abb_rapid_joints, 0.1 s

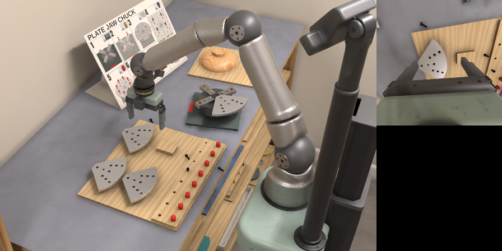R joints 25 30 25 100 -15 53 -80, 554 -55 89, -1 0 -100, -100 6 1, 110. Torso joints 479. Base. Camera -130 1112 1205, 32 -70 -65, -91 -42 0
MoveAbsJ [24.6,30.2,24.5,100.2,-15.4,53.3,-80.2], vmax, fine, tool0;
g_MoveTo 110.0;
Set_torso [479.1];
Set_base [0.0,0.0,0.0];

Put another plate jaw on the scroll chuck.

MoveAbsJ [21.4,34.2,24.7,96.4,-17.1,53.0,-79.8], vmax, fine, tool0;
